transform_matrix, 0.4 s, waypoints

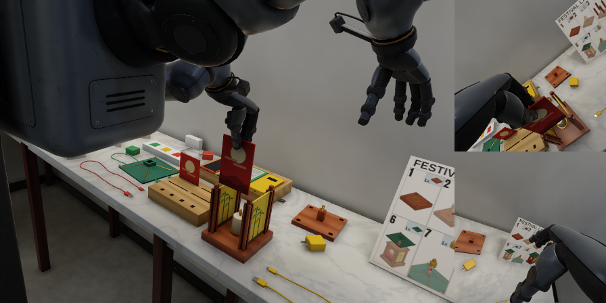R 459 -382 405, 0 0 -100, 87 -50 0, 96, tips 17 -13 122, 29 106 123, 6 107 125, -18 107 121. L 401 -110 293, 5 0 -100, -99 15 -5, 0, tips 17 -39 123, 24 -55 125, 6 -54 125, -13 -42 57. Base. Camera -208 -432 537, 81 47 -36, 53 -84 10
right matrix: 0.500 0.866 0.000 0.459 0.866 -0.500 -0.002 -0.382 -0.001 0.001 -1.000 0.405; gripper: 0.096; thumb: 0.017 -0.013 0.122; index: 0.029 0.106 0.123; middle: 0.006 0.107 0.125; ring: -0.018 0.107 0.121
left matrix: -0.145 -0.988 0.050 0.401 -0.989 0.145 0.004 -0.110 -0.011 -0.049 -0.999 0.293; gripper: 0.000; thumb: 0.017 -0.039 0.123; index: 0.024 -0.055 0.125; middle: 0.006 -0.054 0.125; ring: -0.013 -0.042 0.057
base: 0.000 0.000 0.000

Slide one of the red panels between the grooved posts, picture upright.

right matrix: 0.500 0.866 0.000 0.460 0.866 -0.500 -0.002 -0.382 -0.001 0.001 -1.000 0.405
left matrix: -0.143 -0.989 0.039 0.401 -0.990 0.144 0.009 -0.112 -0.015 -0.037 -0.999 0.202; thumb: 0.019 -0.054 0.118; index: 0.023 -0.047 0.122; middle: 0.006 -0.047 0.121; ring: -0.013 -0.041 0.057
